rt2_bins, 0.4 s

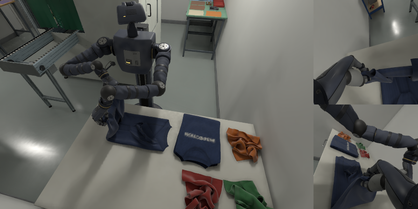R 411 -6 1063, 16 27 -95, 48 82 31, 2, tips 14 36 126, 22 53 126, 3 52 126, -13 49 122, -28 49 110. L 623 -6 1063, -8 16 -98, -46 87 18, 0, tips 17 -38 126, 23 -53 126, 9 -53 128, -13 -47 122, -28 -48 109. Base. Camera 1049 395 1767, -64 -15 -75, -21 98 -1

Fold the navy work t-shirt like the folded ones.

0 128 128 128 128 128 128 255 128 128 128 128 128 128 128 128 128 128 128 128 128 128 128 128 127 128 128 128 128 255 128 128 128 128 128 128 128 128 128 128 128 128 128 128 128 128 128 128
